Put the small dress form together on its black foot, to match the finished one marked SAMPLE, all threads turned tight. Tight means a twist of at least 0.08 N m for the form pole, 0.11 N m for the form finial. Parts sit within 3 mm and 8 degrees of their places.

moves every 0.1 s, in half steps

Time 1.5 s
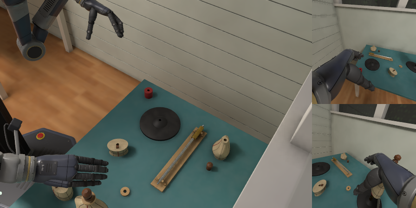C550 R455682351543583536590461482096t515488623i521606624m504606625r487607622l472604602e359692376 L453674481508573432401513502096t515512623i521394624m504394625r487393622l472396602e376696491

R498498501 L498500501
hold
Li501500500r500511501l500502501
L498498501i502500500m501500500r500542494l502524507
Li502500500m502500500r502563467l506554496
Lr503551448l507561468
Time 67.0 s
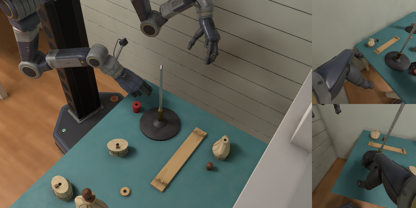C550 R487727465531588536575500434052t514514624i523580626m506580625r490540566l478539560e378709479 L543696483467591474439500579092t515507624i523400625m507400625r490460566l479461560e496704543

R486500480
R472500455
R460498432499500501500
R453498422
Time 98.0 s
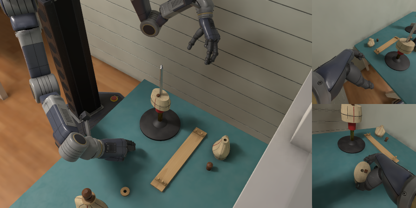C550 R467738401497590543600500508074t515506624i523604625m506584625r490540566l479539560e402699438 L543696483467591474439500579092t515507624i523400625m507400625r490460566l479461560e496704543

Rt500504500m500495500
Rt500506500i500494502m500497500
Rt500514500i500490503m500494499r500500497l501500498
Rt501521499i500488503m500491498
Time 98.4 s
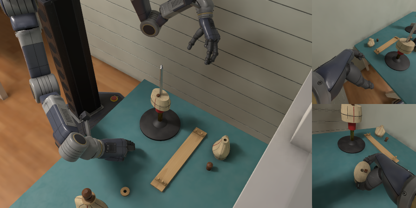C550 R467738401497590543600500508069t515508625i523599626m506583626r490540565l479539559e402699438 L543696483467591474439500579092t515507624i523400625m507400625r490460566l479461560e496704543

Rm500490498r500500497l501500497
Rt501518498i500493501m500488498r500500497l501500497
Rr500500497
Ri500496500r500500497l500500498
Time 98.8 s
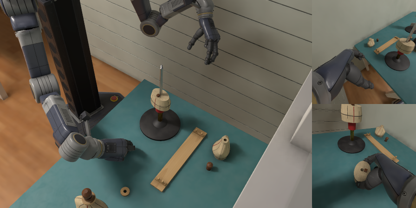C550 R467738401497590543600500508064t516510625i524594627m507583625r490540561l479539555e402699438 L543696483467591474439500579092t515507624i523400625m507400625r490460566l479461560e496704543

Rt500518498m499488497r500500497l500500498
R499496501
R499480501r500501498l500501498
R499460501
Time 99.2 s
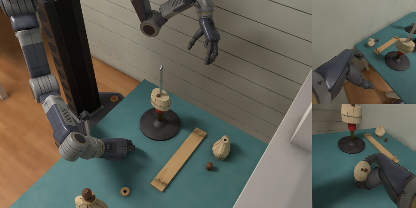C550 R467738401497590543600500508063t516510625i523594627m506583625r490539559l479539554e402699438 L543696483467591474439500579092t515507624i523400625m507400625r490460566l479461560e496704543

R501434504500504500500
R507414510500510500500r500501499l500501499e499498493
R520404520500518500500
R528402528500528500500
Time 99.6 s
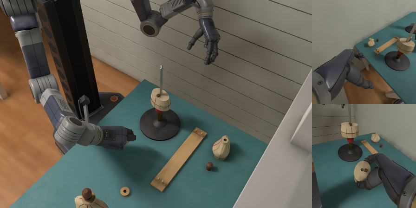C550 R469720403500590543600500500063t516510625i523594627m506583625r490541557l478541552e402699437 L543696483467591474439500579092t515507624i523400625m507400625r490460566l479461560e496704543

R533402533500532500500r499501499l500501499
R534402534500534500500
R534402534501534499500
R534404534503534500500r500502499
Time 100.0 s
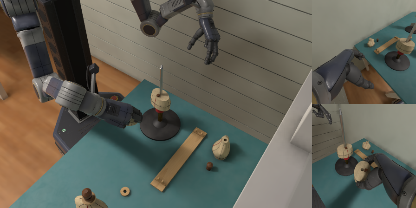C550 R477698410511591541597499475063t516510625i523594627m506583625r490542556l478542551e405699439 L543696483467591474439500579092t515507624i523400625m507400625r490460566l479461560e496704543

R534404534501534501500
R534402534500534500500
R533402535501534499500
R533402535501534499500
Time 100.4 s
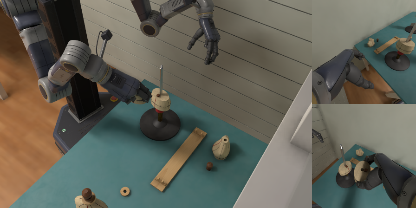C550 R485677417521590537587500451063t516510625i523594627m506583625r490543556l478542551e414694435 L543696483467591474439500579092t515507624i523400625m507400625r490460566l479461560e496704543

R534404534500534500500
R533408533500532500500
R525424525501526499500
R517446520501518499500
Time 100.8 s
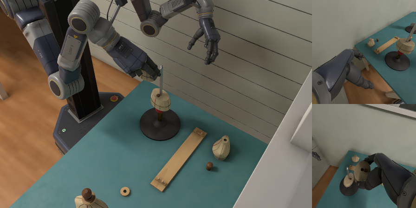C550 R493658423530590531573500432063t516510625i523594627m506583625r490543556l478542551e427683430 L543696483467591474439500579092t515507624i523400625m507400625r490460566l479461560e496704543

R507472510
R500490503500502500500
hold
hold
hold
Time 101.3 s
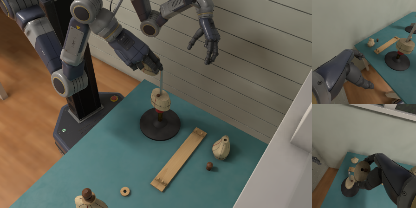C550 R494655424531590530570500429063t516510625i523594627m506583625r490543556l478542551e429680429 L543696483467591474439500579092t515507624i523400625m507400625r490460566l479461560e496704543

hold
Rt499517498m501488498
hold
hold
hold
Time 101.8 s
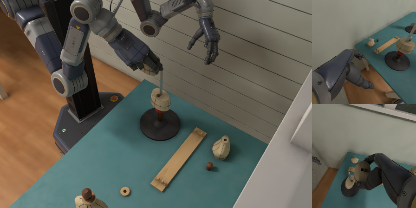C550 R494655424531590530571500429063t515510625i524593627m507583625r490543556l478542551e429680429 L543696483467591474439500579092t515507624i523400625m507400625r490460566l479461560e496704543

hold
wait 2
R508502511500502500500
R520504523499502501500
R530504533499504501500
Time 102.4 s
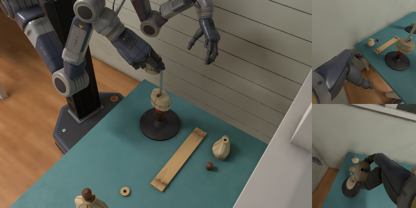C550 R497655427531590530570500428063t515510625i524593627m507583625r490543556l478542551e430680430 L543696483467591474439500579092t515507624i523400625m507400625r490460566l479461560e496704543

R534504537497504500500
R528504531
R518506524500502500500
R508510514t501517498
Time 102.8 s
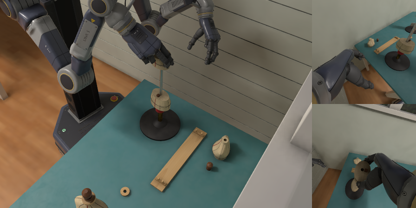C550 R503657433531591528568500427063t515510625i524593627m507583625r490543556l478542551e434680433 L543696483467591474439500579092t515507624i523400625m507400625r490460566l479461560e496704543

R501518504
R497520500
R496522499e483514500
R497520500
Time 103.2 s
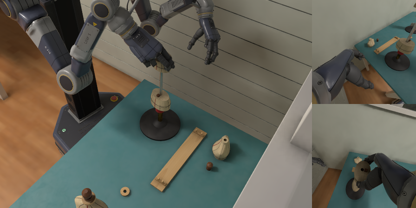C550 R504661434531591528568500427063t515510625i524593627m507583625r490543556l478542551e432683434 L543696483467591474439500579092t515507624i523400625m507400625r490460566l479461560e496704543

R496518501
R496510501
hold
hold
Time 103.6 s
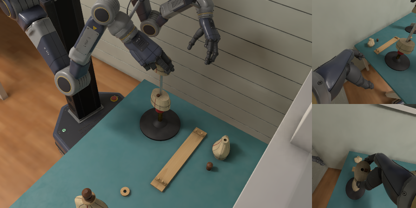C550 R504664434531591528568500427063t515511625i524594627m507584625r490543556l478542551e430685435 L543696483467591474439500579092t515507624i523400625m507400625r490460566l479461560e496704543

hold
R499526501
R499554501
R497576500
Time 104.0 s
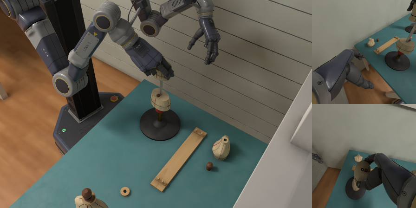C550 R504672434531591528568500427063t515511625i524594627m507584625r490543556l478542551e427689437 L543697483467591474439500579092t515507624i523400625m507400625r490460566l479461560e496704543

R497586500
R497588500t502517498i499498500m499487498
R497578500
R497554500
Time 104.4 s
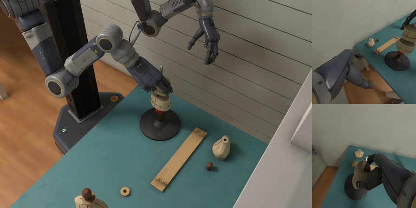C550 R504690434531591529568500427063t517511625i523594627m506584625r490543556l478542551e416699445 L543696483467591474439500579092t515507624i523400625m507400625r490460566l479461560e496704543

R497532500
R497520500t500520497i501495500m500484497
R497516500
R497508500
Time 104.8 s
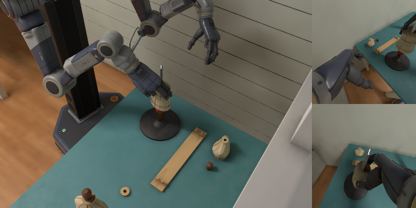C550 R504694434531591528568500427062t517511624i523592626m506583625r490543556l478542551e412701448 L543696483467591474439500579092t515507624i523400625m507400625r490460566l479461560e496704543

hold
Rt499520497i500498500
hold
R499500501500502500500
R497498503500512500500
R496496504500522500500
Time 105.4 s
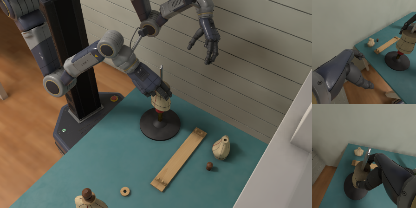C550 R504694434532591527565500424062t516511624i523592626m506583625r490543556l478542551e412701448 L543696483467591474439500579092t515507624i523400625m507400625r490460566l479461560e496704543

R496498504500532500500
R496498504500540500500
R496498507500550500500t499519498
R496498507499560501500
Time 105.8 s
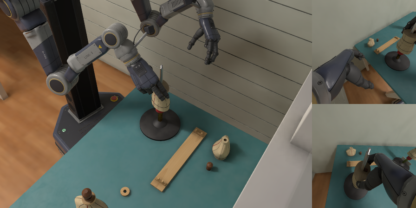C550 R503694434537591519545500411062t516511624i523592626m506583625r490543556l478542551e415701451 L543696483467591474439500579092t515507624i523400625m507400625r490460566l479461560e496704543

R497498508499566501500e542484506
R499500507500570500500
R499498507500568500500
R499498507500562500500
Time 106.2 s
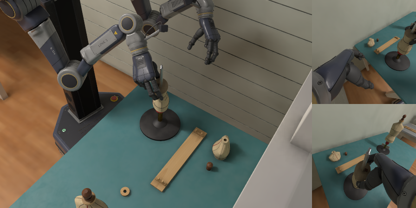C550 R504694435541591495490500401062t516511624i523592626m506583625r490543556l478542551e425697454 L543697483467591474439500579092t515507624i523400625m507400625r490460566l479461560e496704543

R500498506500554500500e548478531
R501498504500544500500e541488564
R499498504500534500500e531494576
R499500504500528500500e523492565
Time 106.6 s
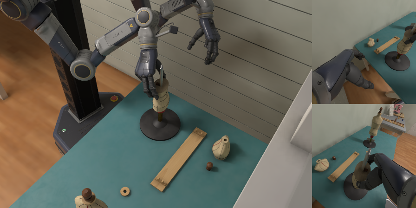C550 R504694435537591482457500410062t515511624i523591626m506583625r490543556l478542551e434694465 L543697483467591474439500579092t515507624i523400625m507400625r490460566l479461560e496704543

Re511494540
R497500500500500500500
R496498499500492500500e494506511
R496498499500492500500e494506511
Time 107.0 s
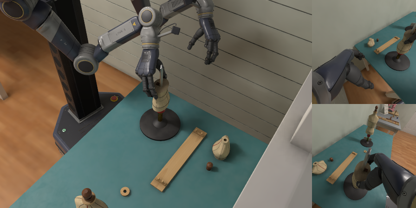C550 R504694435536591480453500412062t515511624i523591626m506583625r490543556l478542551e435694471 L543697483467591474439500579092t515507624i523400625m507400625r490460566l479461560e496704543

Re496504507
hold
hold
Rt499511499i500499500m500491499 L504506479500496500500t500493500i500506500m500505500
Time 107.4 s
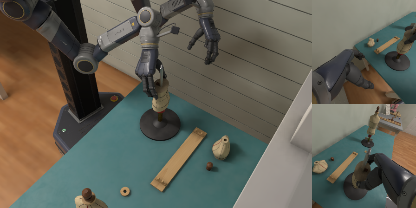C550 R504694436537591481455499411062t515511624i523591626m506583625r490543556l478542551e435694472 L543696483467591474439500579092t515507624i523400625m507400625r490460566l479461560e496704543

R497496500t500501500i500499500m500499500e500500508 L514516455499490501500
Rt500499500i500501500m500501500 L521526434497486503500t500494500i500506500m500505500
Rt500498500i500503500m500502500 L525532421496482501500t500497500m500502500
Rt500497500i500505500m500503500 L528534412494480503500t500499500m500502500
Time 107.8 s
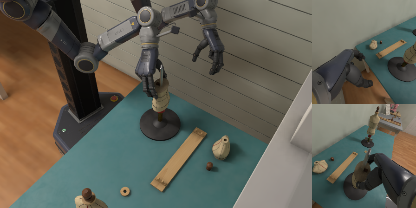C550 R504694435536591481455499411066t515508624i523593626m506585626r490543556l478542551e435694473 L548702469468589469432500573078t515499624i523407625m507405625r490460566l479461560e496703539

R493498501t500490500i500508500m500510500r500499502l500499501 L528534409494480503500m500502500
R482496507t500485500i500507500m500514500r500498504l500498504e492506511 L528534409496480501500e514490477
R467492516t500488500i500507499r500497505l501497504e484512524 L528534412496478501500e517488475
R448484524i500502499r500499506l501499505e476516530 L528532412496478501500
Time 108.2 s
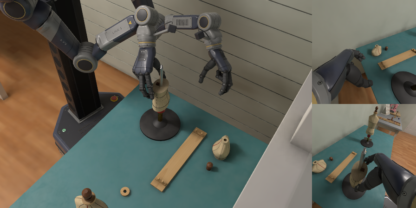C550 R501693437537591481455500411091t515494625i523602626m506598626r490541559l478540554e433696476 L555710449470588462422500562077t515499624i523407625m507407625r490460566l479461560e500701534

R434480521500498500500i500499500e467518538 L527532411493480501500
R438488480500492500500t500501500i500497500r500500504l500500503e465518533 L527534411493480501500
R451500436500484500500e467518518 L528534412496478501500
R462506408500482500500r500500502l500500502e475516494 L530534411496478501500
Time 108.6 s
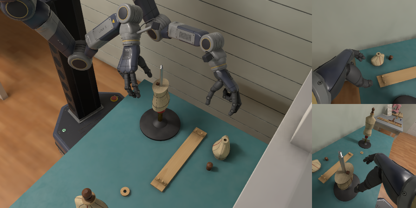C550 R489691433538591484461500408091t515494625i523600625m506600626r490541565l478539558e426700482 L561717430474586455413500550077t515499624i523407625m507407625r490460566l479461560e504696524

R465510402499480499500r500500502e477514475 L527532414496480501500
R456510408499480499500 L520524432496484501500
R442510419499478499500 L514516455497488500500
R426510432499478499500 L507506479
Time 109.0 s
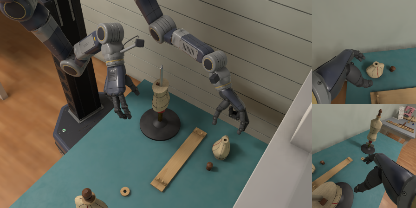C550 R479693413540591490476500403091t515494625i523600625m506600626r490541566l478539559e419703476 L566723414478584451408499540077t515499624i523407625m507407625r490460566l479461560e507690514

R417510445499480499500
R411508456500480500500
R411508465500482500500
R426508475499486499500
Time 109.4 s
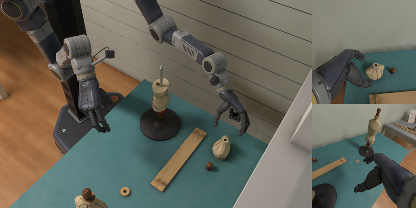C550 R461696403542591496491500400091t515494625i523600625m506600626r490541566l478539559e408707473 L566724414479584450408500539077t515499624i523407625m507407625r490460566l479461560e507689513

R448506482500490500500
R473502490
hold
hold
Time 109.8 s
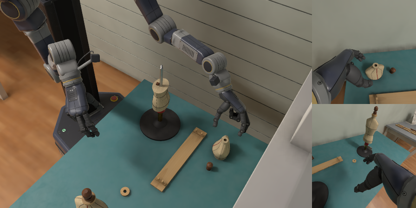C550 R454696401542591498496500400091t515494625i523600625m506600626r490541566l478539559e405708473 L566724414479584450408500539077t515499624i523407625m507407625r490460566l479461560e507689513

hold
hold
hold
L494520489
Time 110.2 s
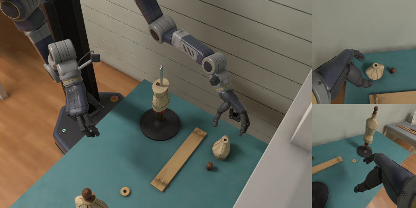C550 R454696401542591498495500400091t515494625i523600625m506600626r490541566l478539559e405708473 L567724413479584450408500539077t515499624i523407625m507407625r490460566l479461560e507689513

L490542476497500500500
L489554472
L490552473
L492544480
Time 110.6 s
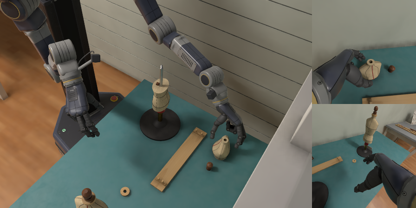C550 R454697401542591498495500400091t515494625i523600625m506600626r490541566l478539559e405708473 L564736407478583449408500539077t515499624i523407625m507407625r490460566l479461560e506687509

R497498503 L492534489
L496516496
hold
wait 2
Lt500495500i500505500m500504500
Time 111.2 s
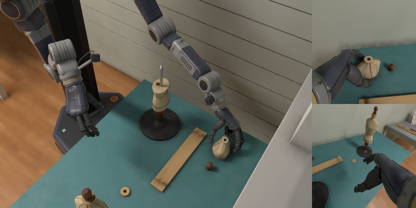C550 R454696401542591498495500400091t515494625i523600625m506600626r490541566l478539559e405708473 L564739406479583449408500539077t515499624i523407625m507407625r490460566l479461560e506686507

Lt500494500i500506500m500505500
Lt500494500i500506500m500505500
Lt500494500i500505500m500505500
Lt500495500i500506500m500505500
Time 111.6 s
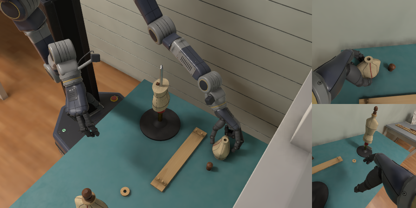C550 R454696401542591498495500400091t515494625i523600625m506600626r490541566l478539559e405708473 L564739406479584449408500539064t515492624i523414625m506413625r490460566l479461560e506686507

Lt500495500i500505500m500505500
Lt500495500i500505500m500505500
Li500505500m500505500
Lt500501500i500505500m500505500
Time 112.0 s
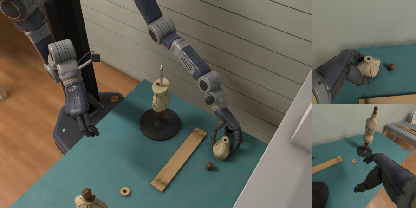C550 R454696401542591498495500400091t515494625i523600625m506600626r490541566l478539559e405708473 L564739406479584449408500539054t515488624i523420625m506419625r490460566l479461560e506686507

Lt500501500i500499500m500505500
Lt500492500i500502500m500502499r500500499l500500499
Lt501482499i500505500m500504499r500500497l501500497
Lt501476497i499510499m500507498
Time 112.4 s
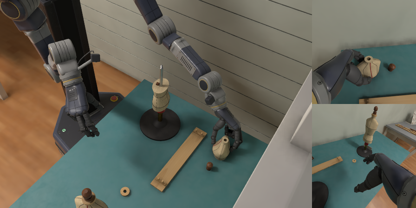C550 R454696401542591498495500400091t515494625i523600625m506600626r490541566l478539559e405708473 L564739406479584449408500539052t515488624i523421625m506421625r490460566l478461559e506686507

Lt501479497m500509498r500500497l501499497
Lt501479496i499512498m500511497r500500497l501499497
hold
Lr500500497l500500498
L499496501r500500497l500500498
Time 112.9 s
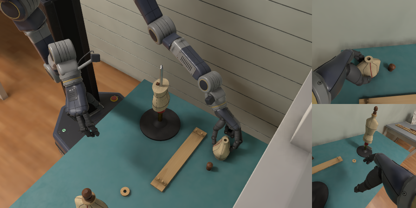C550 R454696401542591498495500400091t515494625i523600625m506600626r490541566l478539559e405708473 L564739406479583449408500539050t515486624i524422625m507421625r490460561l479460555e506686507

L499482501
L497460503m499510498r500499497l500499498
L494434511
L490418521
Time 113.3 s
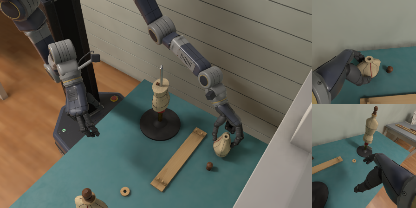C550 R454696401542591498495500400091t515494625i523600625m506600626r490541566l478539559e405708473 L563731407479584449408500539049t515486624i524422625m506422625r490459557l479460552e506687509

L483414542
L472420562m500510498r499499499l500499499
L467424572500502500500
L469424574
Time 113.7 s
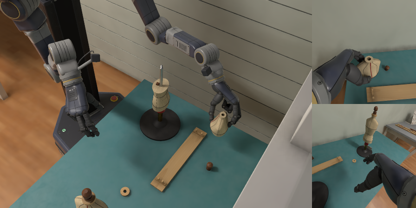C550 R454696401542591498495500400091t515494625i523600625m506600626r490541566l478539559e405708473 L559714418479584449408501539049t515486624i524422625m506422625r490458556l478459551e502695518

L467424572e494518537
L465424569501504501500
L458424565
L452422559
